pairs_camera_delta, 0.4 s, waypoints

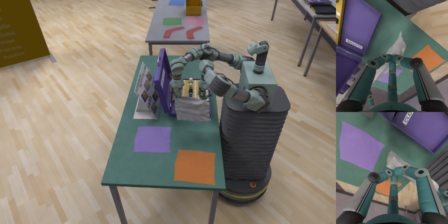R 63 -107 1746, 3 75 66, 100 2 -7, 0, tips 0 0 146, 11 7 138, -3 8 148. L 245 -99 1734, 4 75 66, 84 33 -42, 0, tips 0 9 146, 6 -2 148, -9 -3 146. Base. Camera 1354, -4 -75 -66

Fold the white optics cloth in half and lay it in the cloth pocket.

R: position x=+0 y=+0 z=+1 rotation rx=+0.0 ry=+0.0 rz=+0.0 grip=+28 thumb thumb_x=+0 thumb_y=+28 thumb_z=-23 index index_x=-13 index_y=-7 index_z=-8 middle middle_x=+36 middle_y=-27 middle_z=-37 | L: position x=+0 y=-4 z=-2 rotation rx=-0.1 ry=+0.0 rz=-0.1 grip=+40 thumb thumb_x=+0 thumb_y=-28 thumb_z=-19 index index_x=-36 index_y=+20 index_z=-36 middle middle_x=+36 middle_y=+19 middle_z=-33 | base forward=+0 left=+0 turn_left=+0.0
